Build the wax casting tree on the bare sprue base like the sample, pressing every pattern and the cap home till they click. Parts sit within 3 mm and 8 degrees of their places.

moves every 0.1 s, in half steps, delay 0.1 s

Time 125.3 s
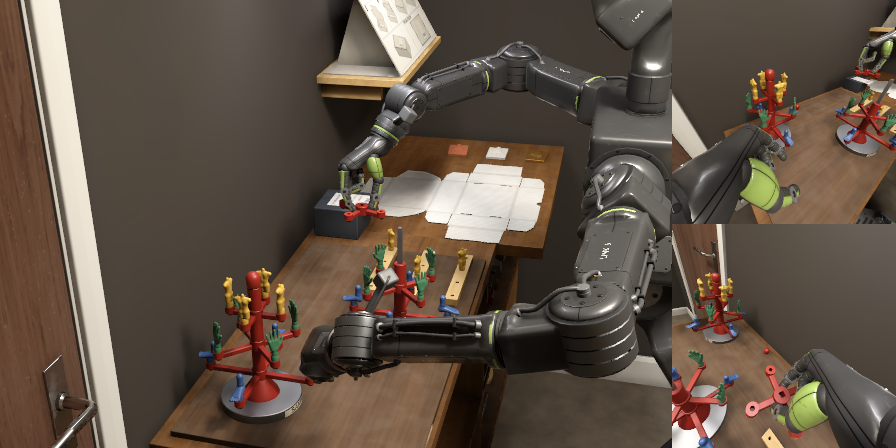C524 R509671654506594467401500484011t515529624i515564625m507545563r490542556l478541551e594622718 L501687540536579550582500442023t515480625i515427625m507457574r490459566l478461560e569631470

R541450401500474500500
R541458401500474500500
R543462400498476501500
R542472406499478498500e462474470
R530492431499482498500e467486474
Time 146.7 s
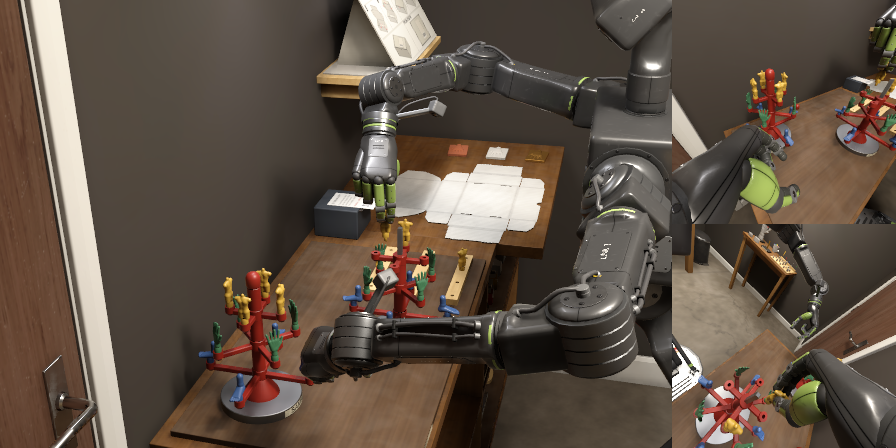C524 R519659614500600500483500401002t515537624i524555625m507555625r490543556l478541551e569616695 L501687539536579550582500442023t515480625i515427625m507457574r490459566l478461560e569631470

R517536469498520501500
R507528493
R504510502
R502500503500500500500
hold
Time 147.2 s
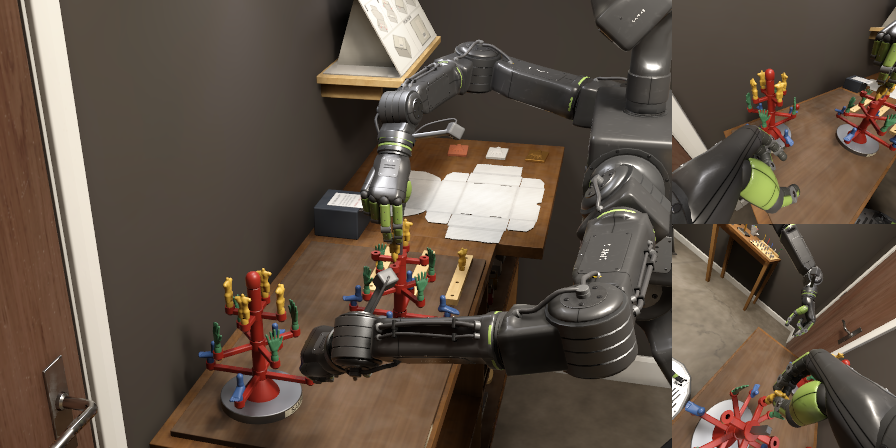C524 R521665608500600500471500404002t515537624i524555625m507554625r490543556l478541551e568615694 L501687540536579550582500442023t515480625i515427625m507457574r490459566l478461560e569631470

hold
R504500499498498501500
R503504501499496503500
R503508501
R503508501
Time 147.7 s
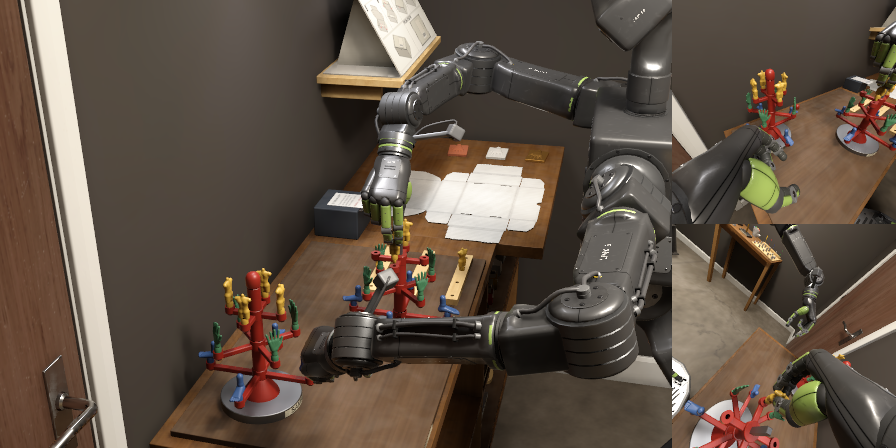C524 R521666607499600500472500404002t515537624i524555625m507554625r490543556l478541551e568615694 L501687539536579550582500442023t515480625i515427625m507457574r490459566l478461560e569631470

R503508501
R503510501
R504510502
R504508502
R501508502
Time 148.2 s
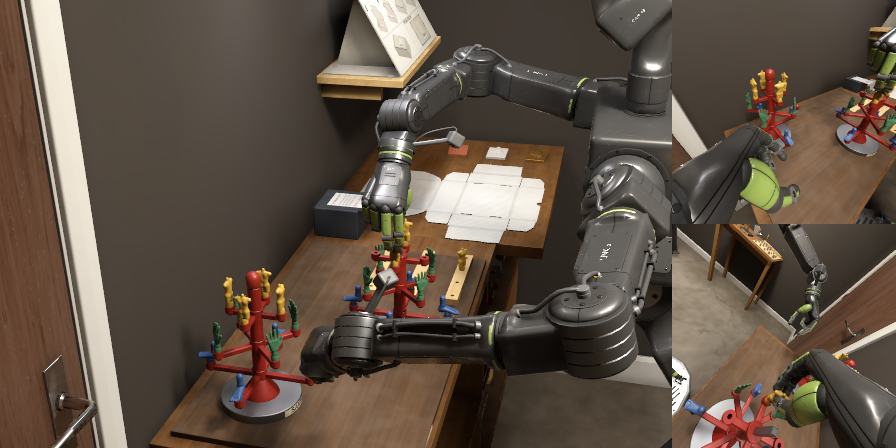C524 R521669607499600500472500404002t515537624i524555625m507555625r490543556l478541551e567617694 L501687539536579550582500442023t515480625i515427625m507457574r490459566l478461560e569631470

R503510501
R504514502t502518493
R505518504e499502498
R503520505
R503522505
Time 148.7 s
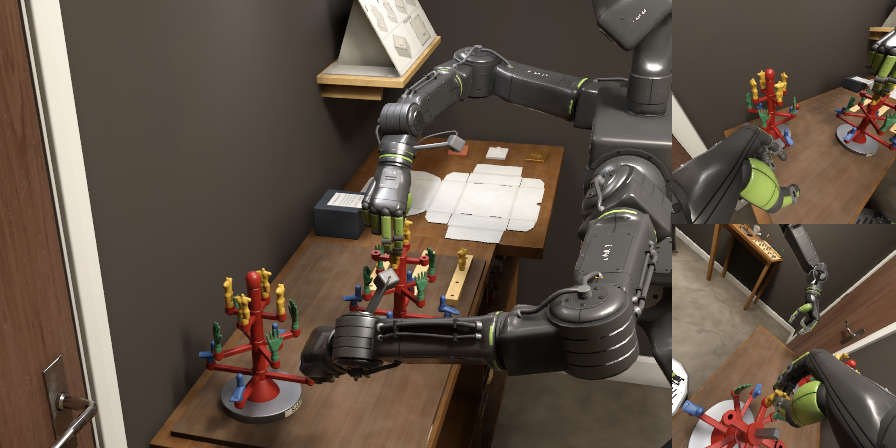C524 R521670607498600499472499404002t515538623i524555625m507554625r490543556l478541551e567617694 L501687539536579550582500442023t515480625i515427625m507457574r490459566l478461560e569632470

R505526507
R505532507
R501500502500500500500
R501498502
hold
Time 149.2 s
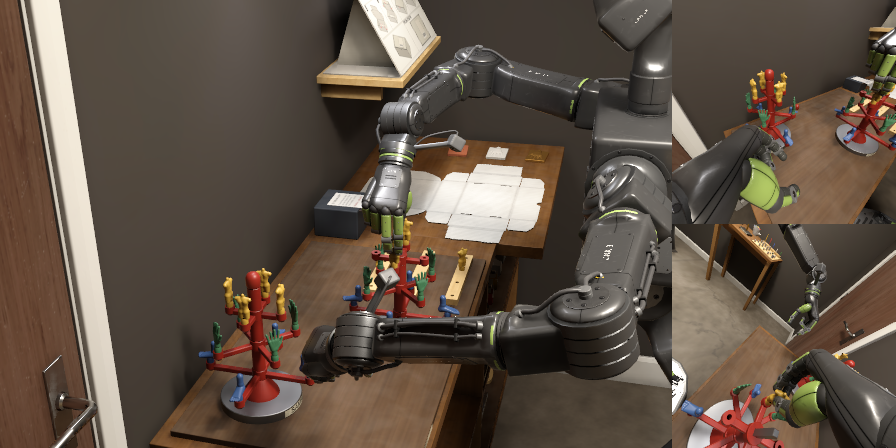C524 R521670607498600499472498404002t515537623i524555625m507554625r490543556l478541551e567617694 L501687539536579550582500442023t515480625i515427625m507457574r490459566l478461560e569632470

hold
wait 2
Rt501515495i498492497m499493497
R501500502t500506498i499497499m499497499
Rt500499500i500501500m500501500
R503500501t500497500i500503500m500503500
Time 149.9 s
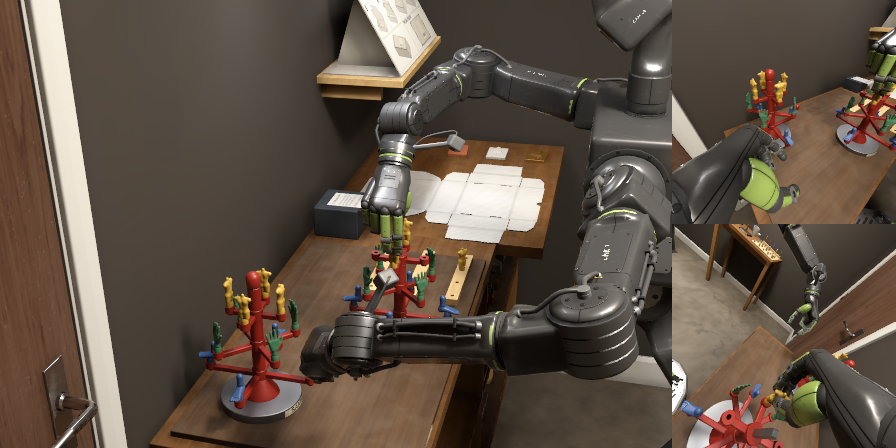C524 R521670607498600499472498404003t516537624i524555625m507555625r490543556l478541551e567617694 L501687539536579550582500442023t515480625i515427625m507457574r490459566l478461560e569632470

R504498502t500496500i500505500m501505500
R504496502t500490500i501512500m500512500r500498503l501498502
Rt500490500i500510500r500498506l500498505
R503490501t500495501i500506500m499506500r500499504l500498505
R503470501r499501505
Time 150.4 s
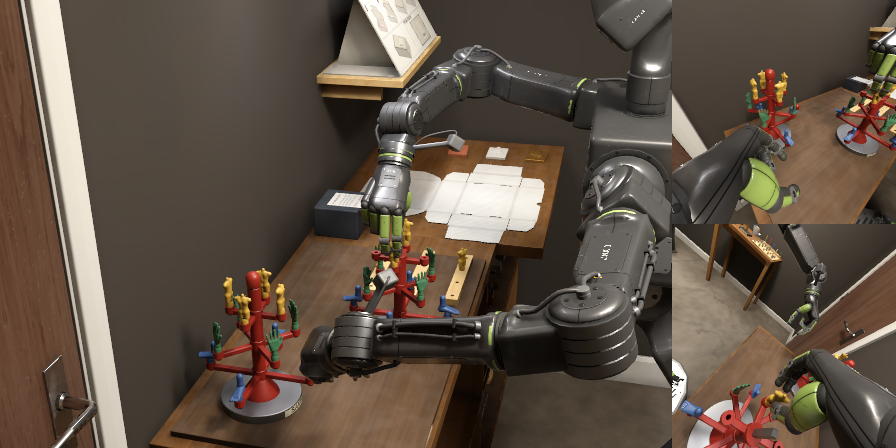C524 R521670607498600499472499404024t515527624i524566625m507566625r490541559l479540553e567617694 L501687539536579550582500442023t515480625i515427625m507457574r490459566l478461560e569632470

R506452508500498500500r500500504l501500502
R523452540500488500500r500500503l501500502e523484526
R544464574500476500500r500500502
R558486598500468500500r500500502l500500502
R565510611502464499500
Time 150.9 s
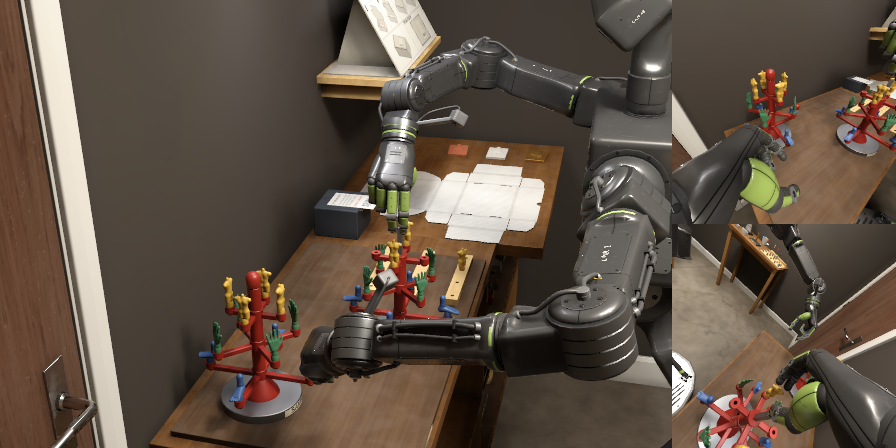C524 R525660614498600499481499402026t515526625i524567625m506567625r490541564l479539558e573615700 L501687539536579551582500442023t515480625i515427625m507457574r490459566l478461560e569631470

R564526614502464499500r500499501e570532563
R563532609502464499500e568530553
R564536607502462499500e568530545
R564542607502462499500e569530540
R562554608502462496500e564528533
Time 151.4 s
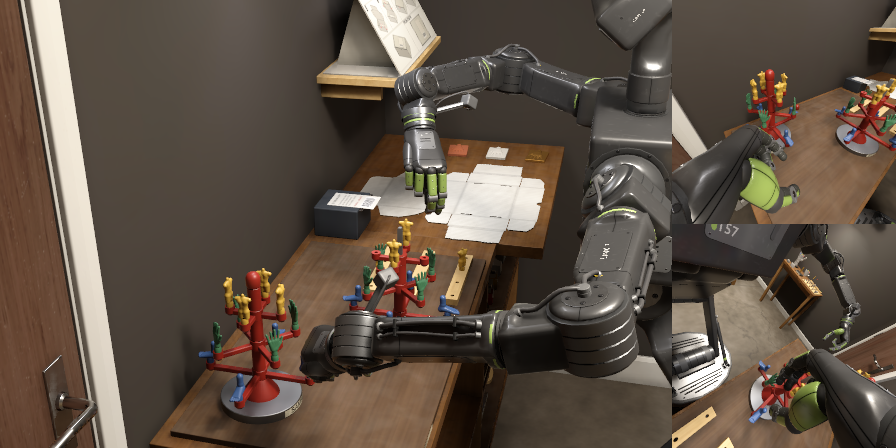C524 R542666644497600499515499401026t515526625i524567625m506567625r490540566l479539559e592624717 L501687539536579551582500442023t515480625i515427625m507457574r490459566l478461560e569631470

R560560604501462497500
R555568598502464499500
R553578590502464499500
R545594576502468499500
R535600558502472499500e519526504
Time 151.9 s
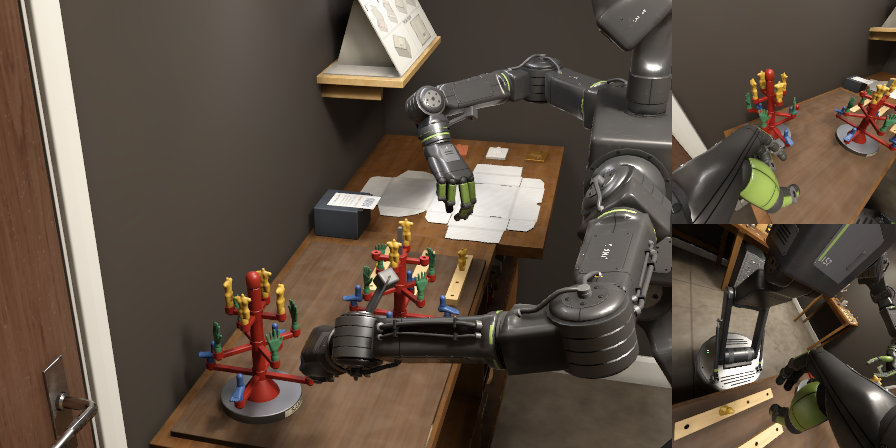C524 R557684672498600498548499412026t515526625i524567625m506567625r490540566l479539559e609632724 L501687540536579550582500442023t515480625i515427625m507457574r490459566l478461560e569632470

R521588534502480499500e502518499
R507566514503490501500e492518496
R502536503
hold
hold
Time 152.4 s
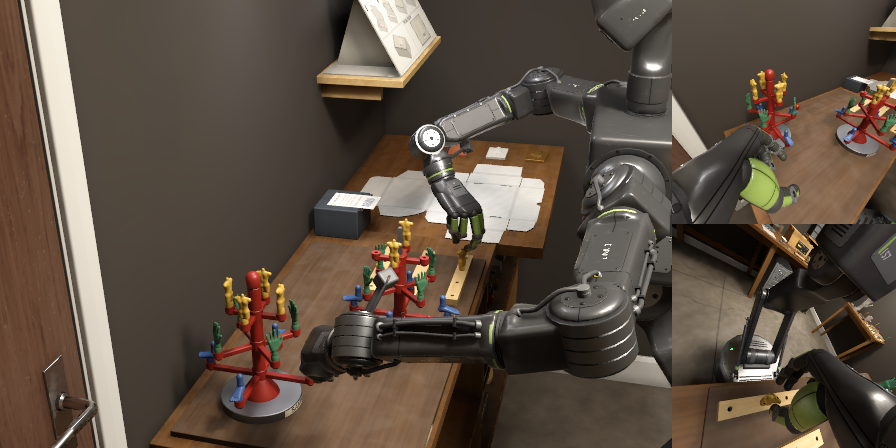C524 R562705680499600499561500420026t515526625i524567625m506567625r490540566l479539559e610637724 L501687540536579550582500442023t515480625i515427625m507457574r490459566l478461560e569632470

R503498501
R503500501t500506500i500495500m500496500
R501510502499498498500
R500522500t500506500i500495500m500496500
R500524500t499505500i500495500m500496500
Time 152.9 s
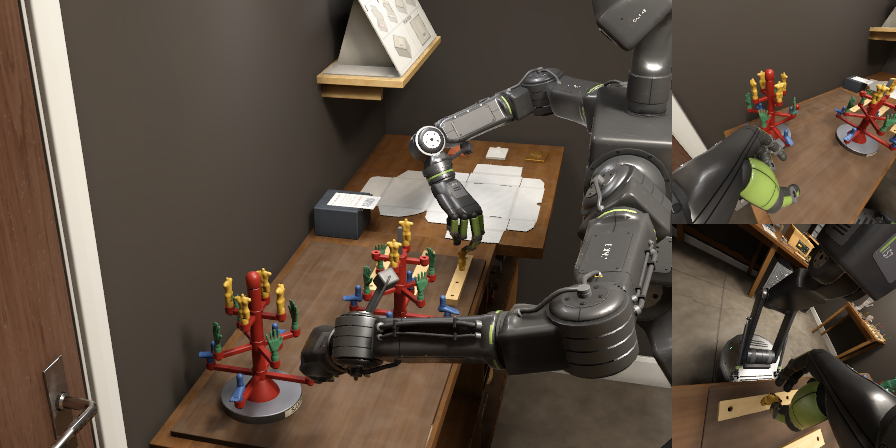C524 R562706680499600499561500421019t516530625i524564625m506564625r490540566l479539559e610638724 L501687540536579550582500442023t515480625i515427625m507457574r490459566l478461560e569632470

R503518501t499505500i500495500m500496500
R503508501t500505500i500495500m500496500
Rt500505500i500494500m500495500
Rt500505500i500494500
Rt500500499i499500499m500495500
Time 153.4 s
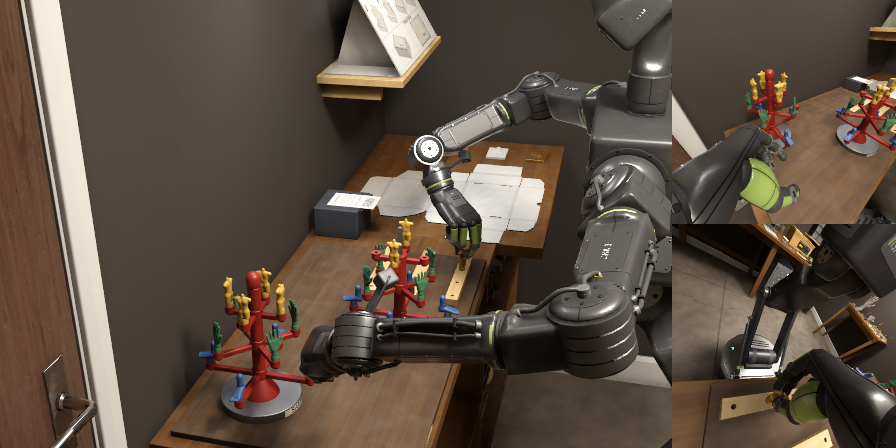C524 R562710680500600499561499421006t515537625i524557626m506558625r490540566l479539559e609640723 L501687540536579550582500442023t515480625i515427625m507457574r490459566l478461560e569632470

Rt501507497i499496498m500498499
Rt502516494i498493497m500496497r500500497l500501498
Rt502523491i498489496m499493495l501500497
Rt502523491i497489496m499491496r500500497l501501497
Rt503521492i497488496m499491496r500500497l501501498
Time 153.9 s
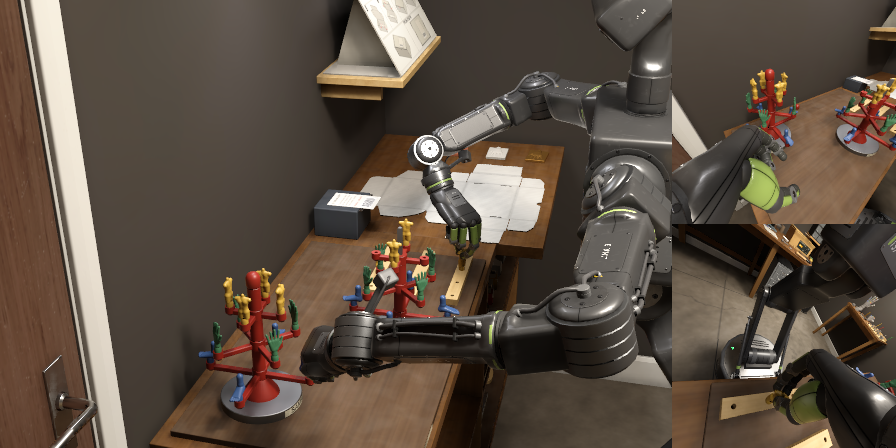C524 R562710680500600499561499421003t515539624i524556626m506557625r490540564l479539557e609640723 L501687540536579550582500442023t515480625i515427625m507457574r490459566l478461560e569632470

Rr500500497l501500498
R503494501r500500497l500500498
R500472500502506499500i497488495r500500497l500500498
R493446497502516499500
R474422491500536500500r500501497l500501498
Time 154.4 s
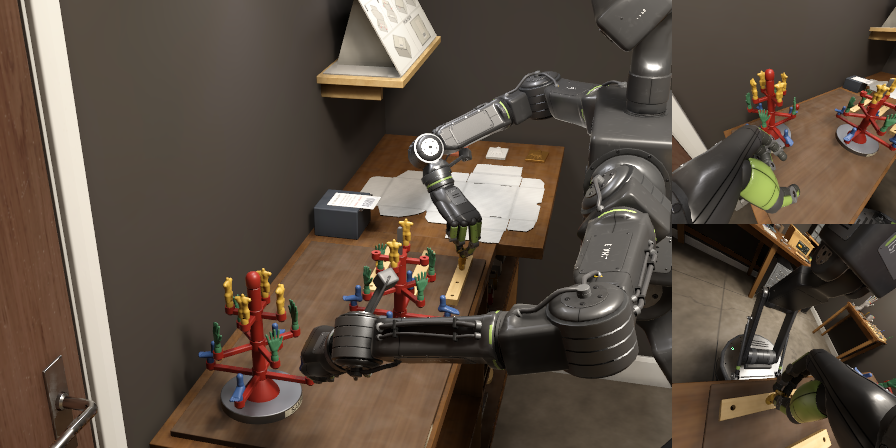C524 R562707680500600499560499420002t515539624i524556626m506556625r490540560l479540554e609639723 L501687540536579550582500442023t515480625i515427625m507457574r490459566l478461560e569632470

R455412485500556500500
R441418478500566500500e499472503
R435432472500568500500r500501499l500501499e493476500
R431442467500570500500e486478497
R433448463499570503500e489480498
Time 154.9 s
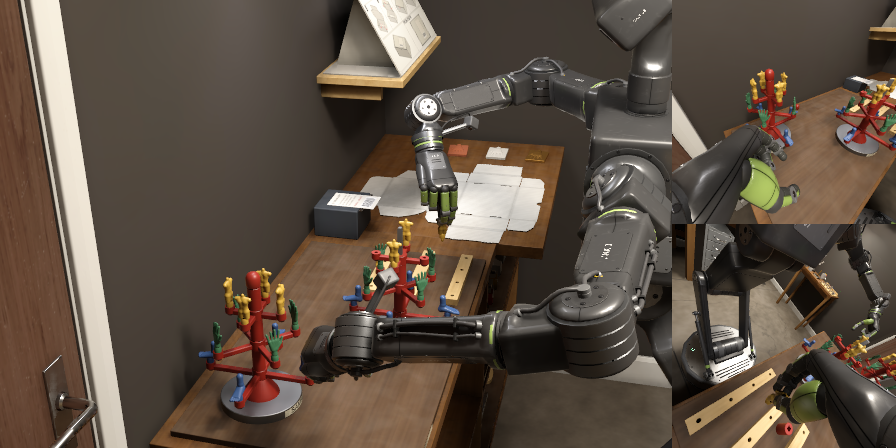C524 R549687675501600500513500401002t514539624i524556626m506556625r490541557l478541552e610632724 L501687540536579550582500442023t515480625i515427625m507457574r490459566l478461560e569632470

R437454461499570503500t503520492m500491495r499501499e489480498
R442458458498570501500e481478494
R444460451500570500500
R448464446501568502500
R455466441501568502500
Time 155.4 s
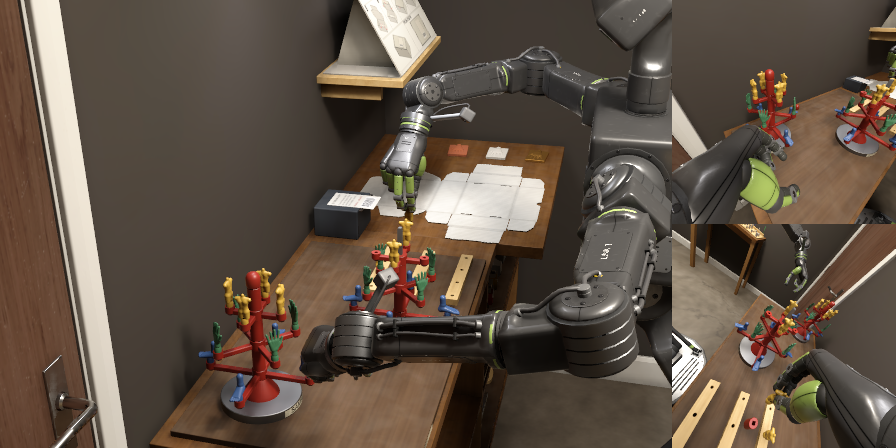C524 R531674663501600500449500414002t514539624i524555626m506556625r490542556l478542551e605626723 L501687540536579550582500442023t515480625i515427625m507457574r490459566l478461560e569631470

R461468440500568500500
R466470433498568501500
R470472428499566503500e429456454
R474474423501568502500e415456437
R476476417498570501500e408458420
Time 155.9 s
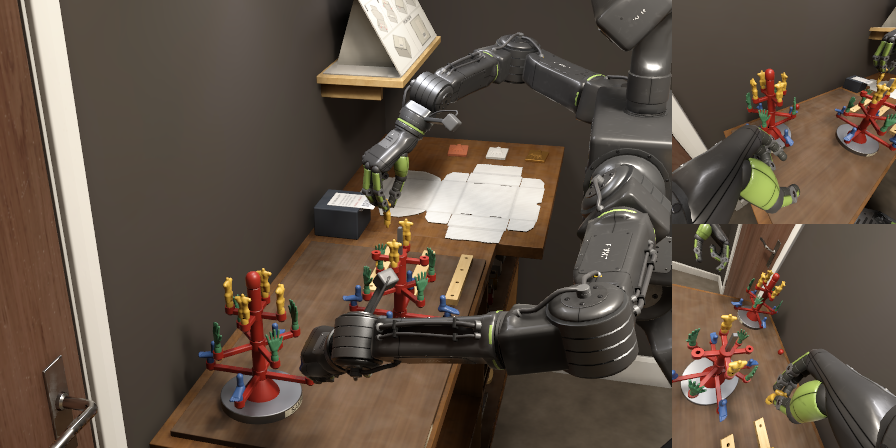C524 R520666646501600500408501461002t514539624i524555626m506556625r490542556l478542551e590615715 L501687540536579550582500442023t515480625i515427625m507457574r490459566l478461560e569632470

R480480412498570501500
R486486413498568501500
R492500435499554503500
R498514465499536503500
R502514489500518500500
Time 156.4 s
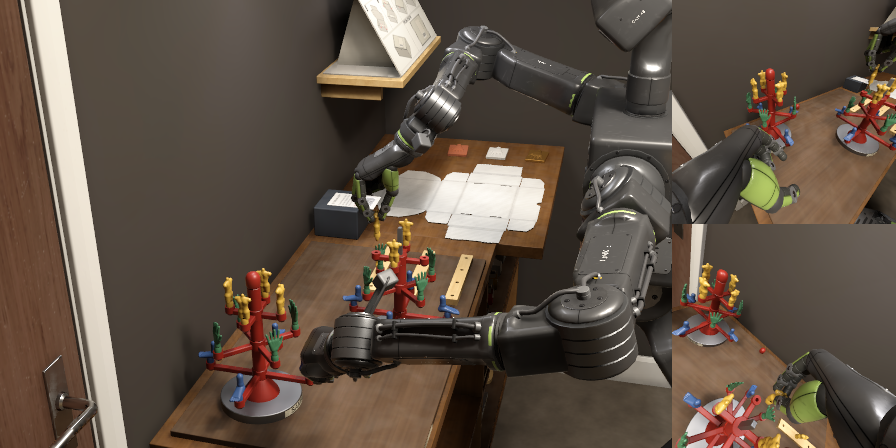C524 R514663623500600501402500522002t514539624i524555626m506556625r490542556l478542551e567607689 L501687539536579550582500442023t515480625i515427625m507457574r490459566l478461560e569632470

R504506499
hold
hold
hold
hold
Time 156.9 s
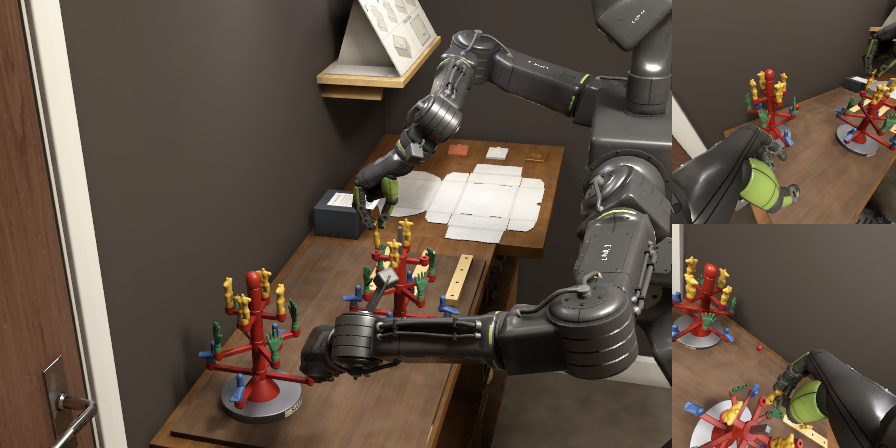C524 R514665622500600501404500529002t514539624i524555626m506556625r490542556l478542551e564608686 L501687540536579550582500442023t515480625i515427625m507457574r490459566l478461560e569632470

hold
R503498501
hold
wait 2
R503500501501500502500
R502502499504502502500
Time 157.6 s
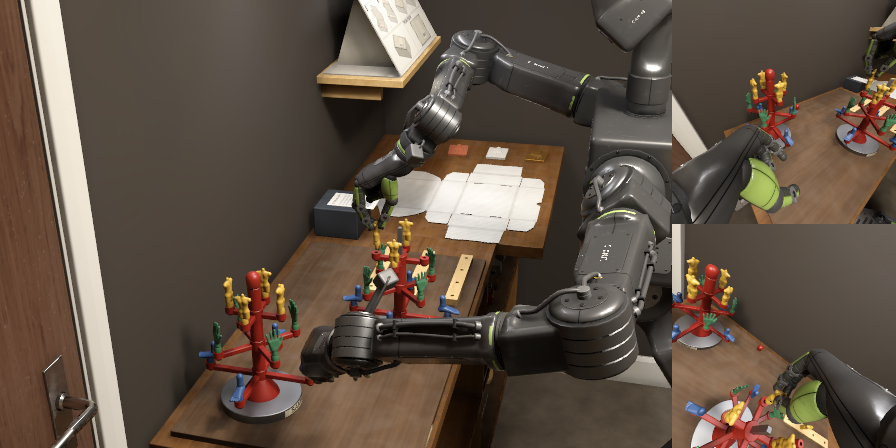C524 R514665621500600501404500529002t514539624i524555626m506556625r490542556l478542551e564608685 L501687539536579550582500442023t515480625i515427625m507457574r490459566l478461560e569632470

R502506499504502502500
R500508500
R503510501
R504508502e497498492
R504510502
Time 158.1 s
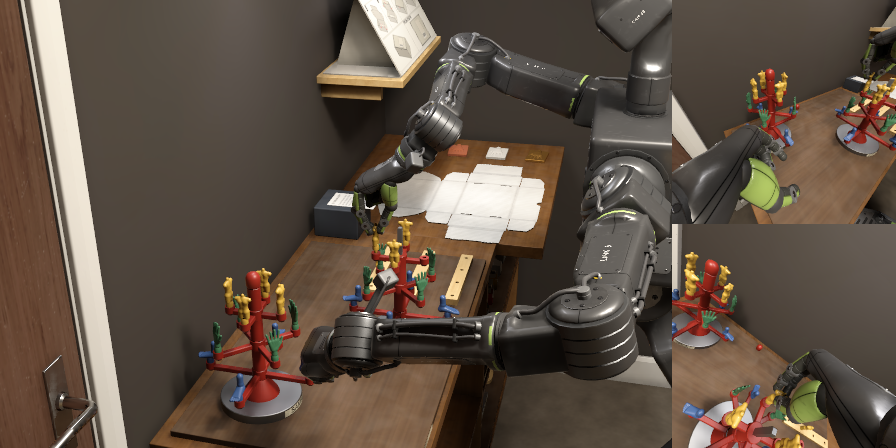C524 R514668621499600503405498530002t514539624i524555626m506556625r490542556l478542551e563608684 L501687539536579550582500442023t515480625i515427625m507457574r490459566l478461560e569632470

R503510501
R503510501
R503510501
R503514501
R503516501
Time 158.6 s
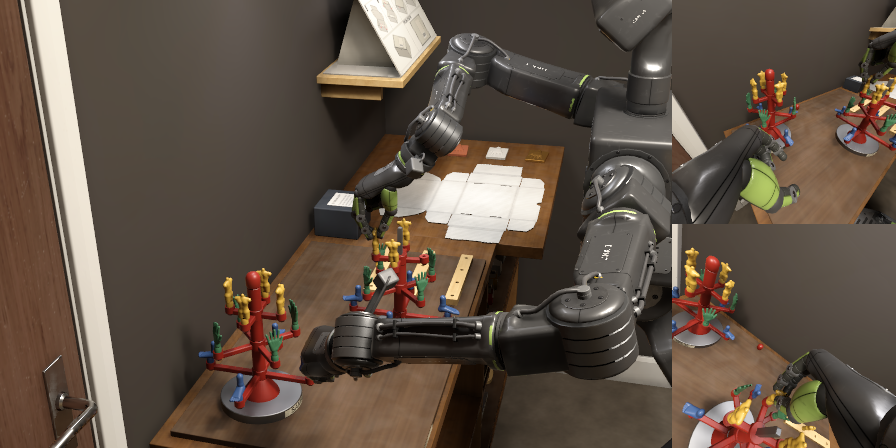C524 R513670621498600503405498530002t514539624i524555626m506557624r490542556l478542551e563609684 L501687539536579550582500442023t515480625i515427625m507457574r490459566l478461560e569632470

R504520502
R505522504
R506528501
R506532501501500497500
R501498502499500498500
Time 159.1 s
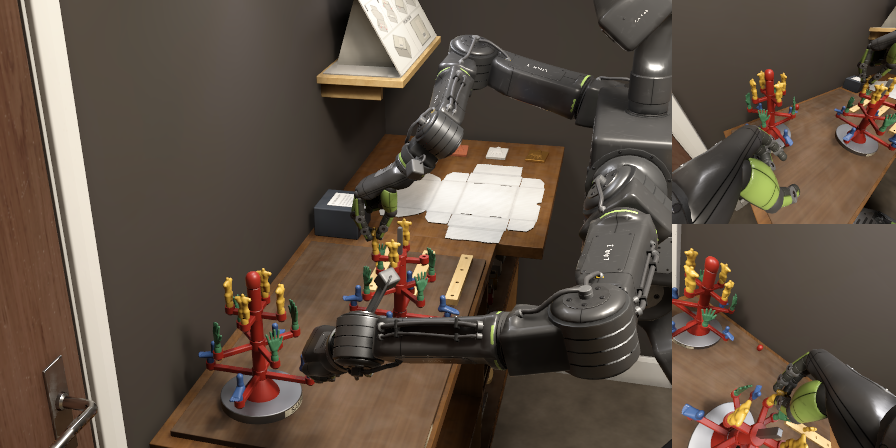C524 R513670621497600503405496530001t514540624i524555626m506557624r490542556l478542551e563610684 L501687539536579550582500442023t515480625i515427625m507457574r490459566l478461560e569632470

R503498501501500497500
hold
hold
R504502502
hold
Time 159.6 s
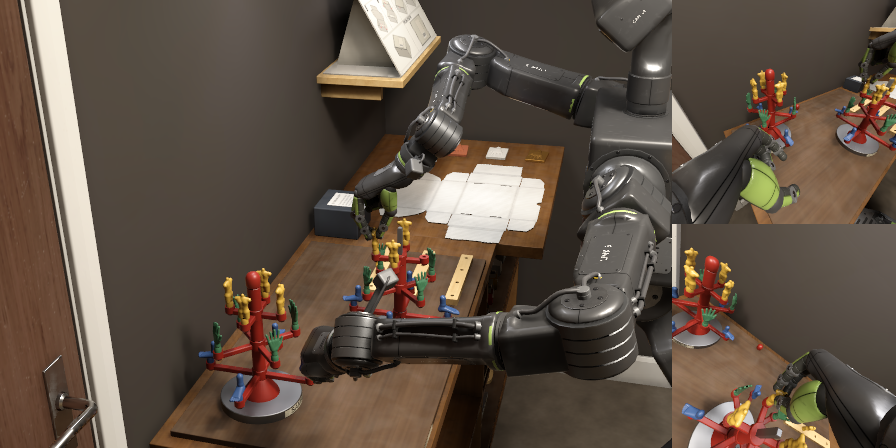C524 R513670621498600503405497530002t514540624i524556626m506557624r490542556l478542551e563609683 L501687539536579550582500442023t515480625i515427625m507457574r490459566l478461560e569632470

R504502502t502514495i499493497m500494497
R506500501499500498500t500503499i500498499m500499499
Rt500498500i500501500m500501500
Rt500496500i499503500m500503500
R504498502t500492500i500507500m500506500r500500501l500500501
R504496502t501488500i500512499m500512500r500500503l501498503
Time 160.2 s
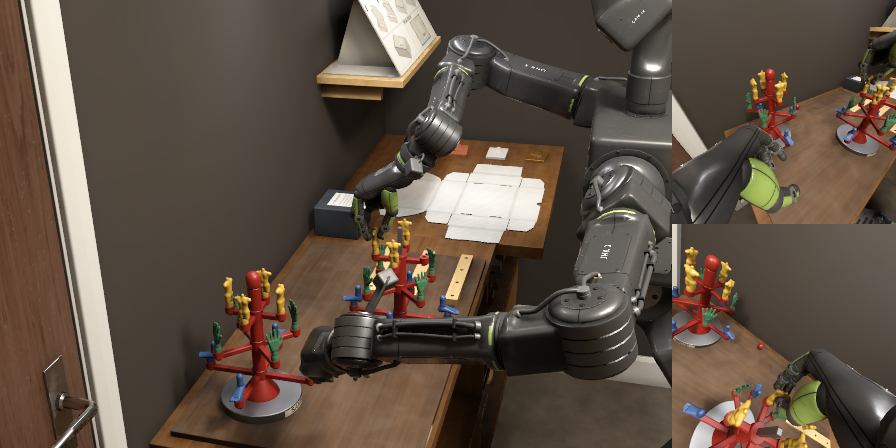C524 R514670621499600503405498530008t514537624i524559626m506560624r490542556l478542551e563609684 L501687539536579550582500442023t515480625i515427625m507457574r490459566l478461560e569632470

R503494501i500508500m500507501r500499503l500499503
R503494501t501495500m500502501r500498506l501498505
R501488502r500500504l500499503
R501472502i500499500r500500504l500500503
R504460512500498500500r500500502l500500502
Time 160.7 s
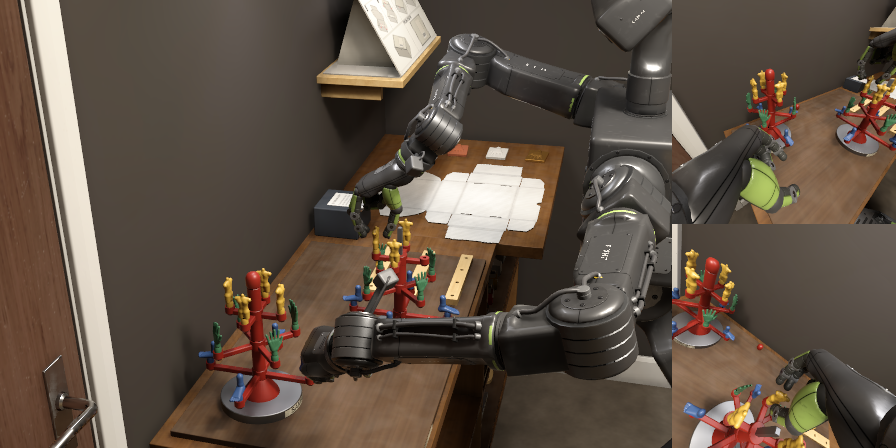C524 R513668621499600503405498530026t515526624i524568626m506567625r490541562l478540557e563609684 L501687539536579550582500442023t515480625i515427625m507457574r490459566l478461560e569632470

R507460541500494500500r500500502
R508472572500492500500r500500502l501500501
R510502595499490498500l501500501e553508577
R509530605499488498500r500499501e562522583
R509546608500488500500e568536582
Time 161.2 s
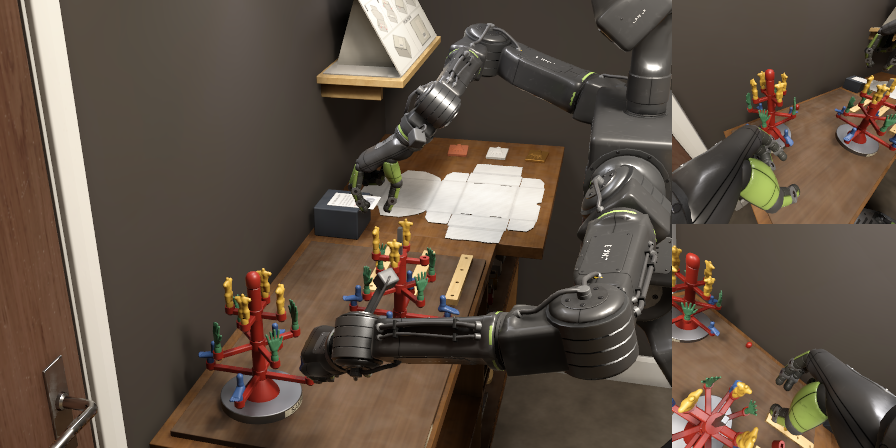C524 R515663637499600502403499524026t515526624i524567626m506567625r490541565l479540559e572607697 L501687540536579550582500442023t515480625i515427625m507457574r490459566l478461560e569631470

R508552604500486500500e570544573
R509558601499486498500e570544563
R508564596500488500500e567538551
R510572592498488501500
R508578582498488501500
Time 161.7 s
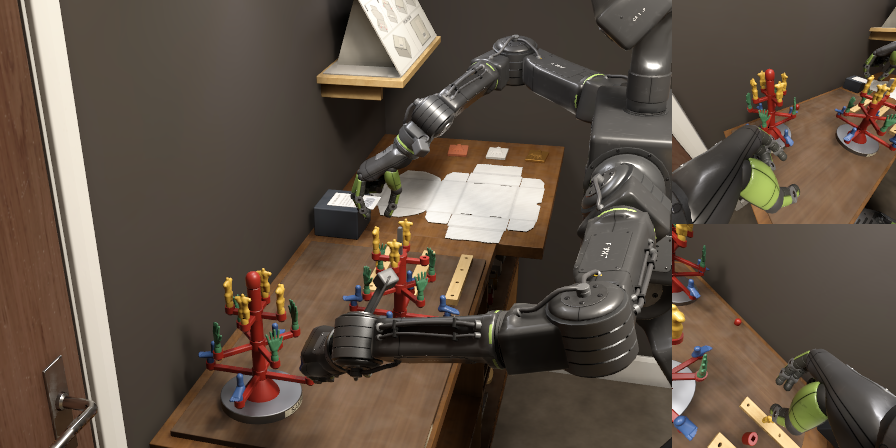C524 R516680665499600502401499511026t515526624i524567626m506567625r490540566l479540559e591618716 L501687539536579551582500442023t515480625i515427625m507457574r490459566l478461560e569631470

R506586569499490498500
R505586553500492500500
R505572528500494500500
R504550509e496520498
R504524502e493504497
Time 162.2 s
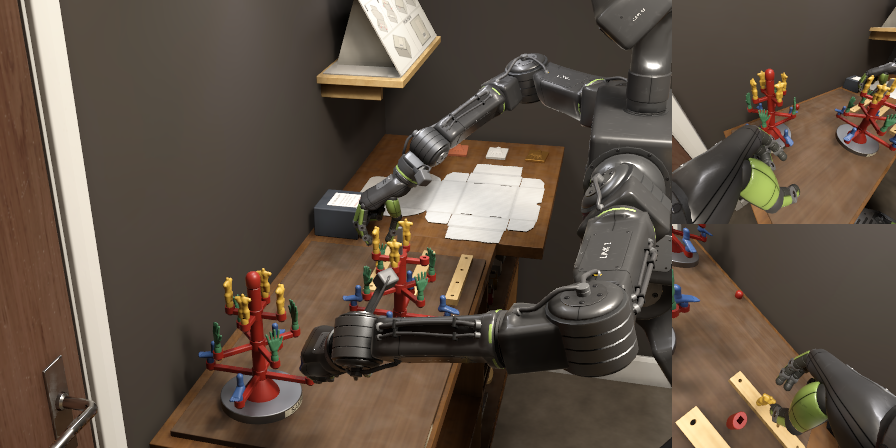C524 R517702679500600501400500503026t515526624i524567626m506567625r490540566l479540559e601629721 L501687540536579550582500442023t515480625i515427625m507457574r490459566l478461560e569631470

hold
hold
hold
hold
hold
R500498500
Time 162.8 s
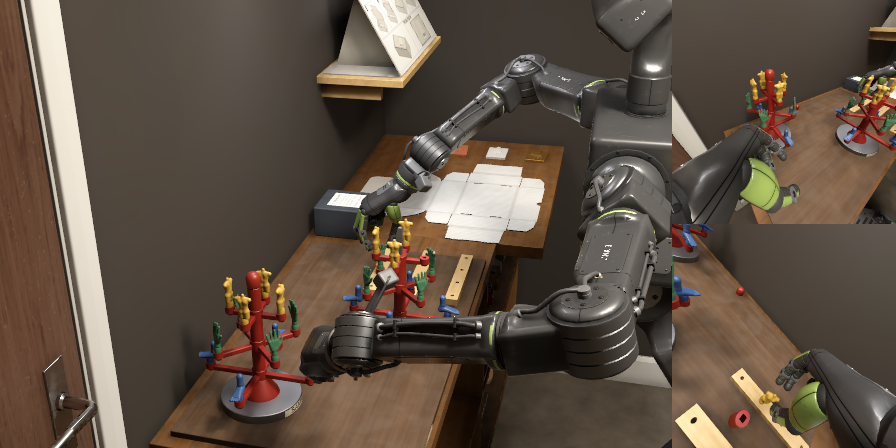C524 R518704679500600501400500503026t515526624i524567626m506567625r490540566l479540559e600629721 L501687540536579550582500442023t515480625i515427625m507457574r490459566l478461560e569632470

hold
R501498502
hold
hold
R503516501498502501500t500501501i500497500m500497500
R502532499t500504501i500494500m500495500
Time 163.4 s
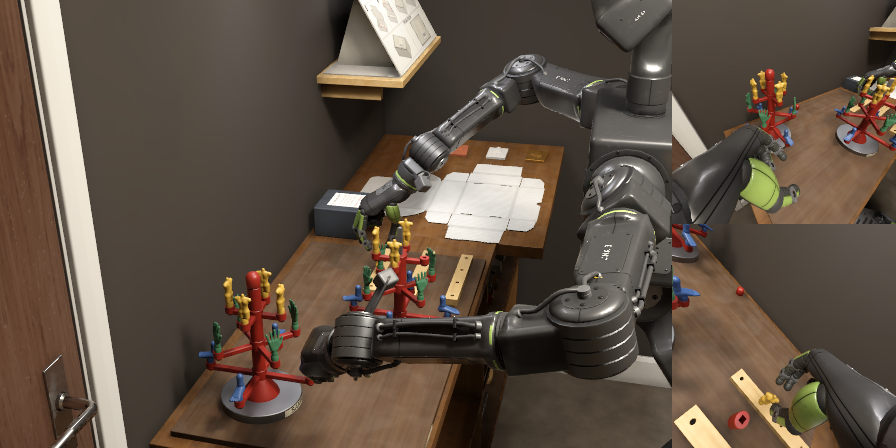C524 R517704679500600501400500504026t515526624i524567626m506567625r490540566l479540559e600629721 L501687540536579550582500442023t515480625i515427625m507457574r490459566l478461560e569632470

R502530499t500504500i500494500m500495500
R501520502t500506500i500494500m500495500
R503510501t500506500i500494500m500495500
Ri500494500m500494500
Rt500506500i500494500m500494500
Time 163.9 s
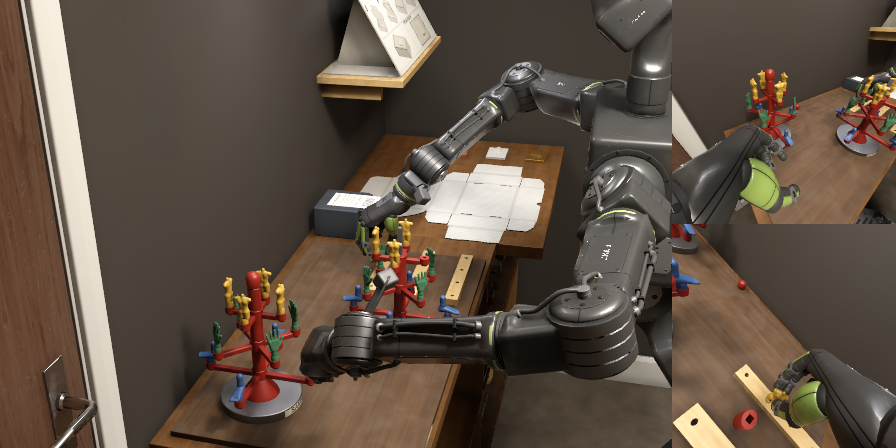C524 R517710679500600500400500504010t515534625i524558626m506559626r490540566l479540559e599633720 L501687540536579550582500442023t515480625i515427625m507457574r490459566l478461560e569632470

Rt500506500i500493500m500494500
Rt500506498i499497499m500498499
Rt501514494i498494496m499495496r500501498l500500498
Rt502522491i497491495m499491494r500500497
Rt503522491r500500497l501500497
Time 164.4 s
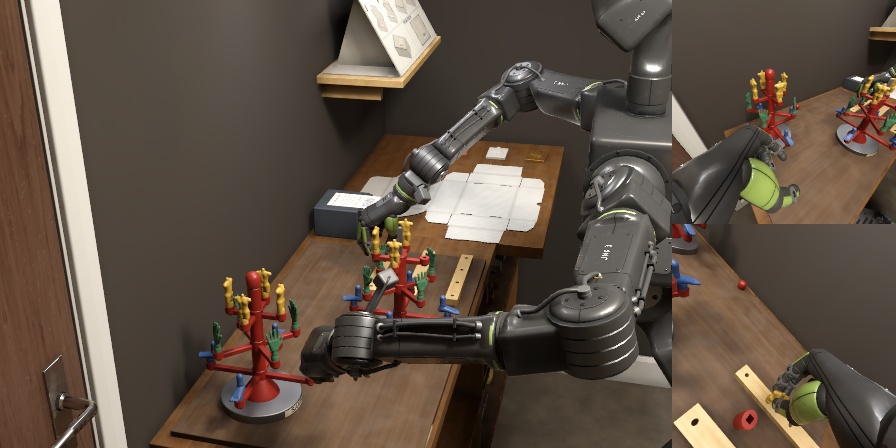C524 R517710679500600500400500504005t515536624i524554625m506556625r490540565l479540558e599633720 L501687539536579550582500442023t515480625i515427625m507457574r490459566l478461560e569632470

Ri497490496m499490495r500500497
Rr500500497l501501498
R503494501i498489496r500500497l500500498
R503472501500502500500r500500497l500500498
R508444497
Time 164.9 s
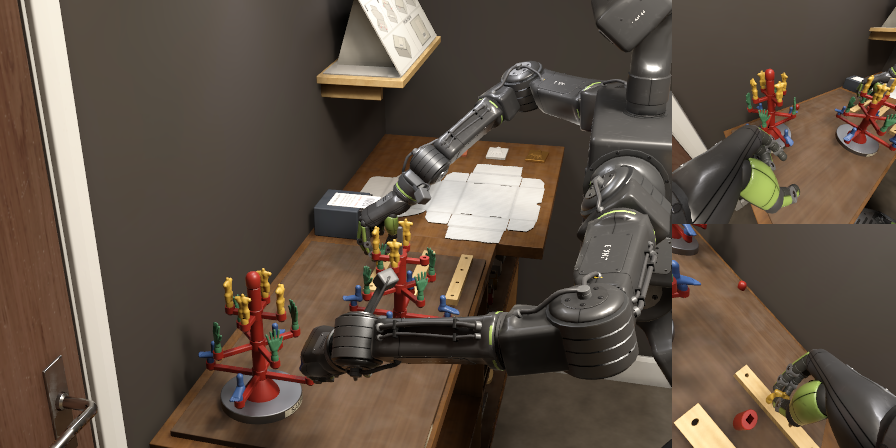C524 R517709679500600500400500504004t515537624i524555626m505556625r490540560l479540554e599633720 L501687540536579550582500442023t515480625i515427625m507457574r490459566l478461560e569632470

R525418483500504500500t502520492r500501497l500501498
R543404468500506500500e521458510 Le498500501
R558406450500508500500e516458506
R566416437500510500500r500501499l500501499e506464501
R567424425499510498500e483468490
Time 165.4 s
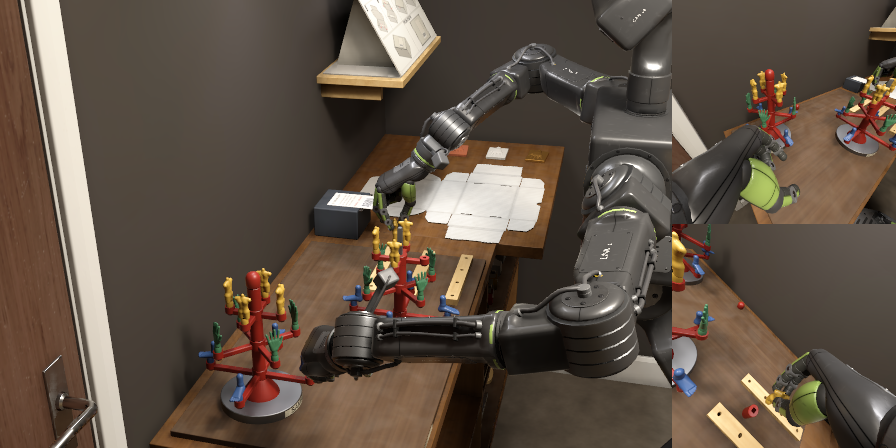C524 R527686670499600500401499510004t515537624i525554626m505556625r490541557l478541552e604624722 L501687539536579550582500442023t515480625i515427625m507457574r490459566l478461560e569631470

R562430414499510498500e458466478
R548436401499512498500r499502499e428458462
R535444396499512498500e407454443
R520448384499512498500e390448418
R504456383500510500500e389450399
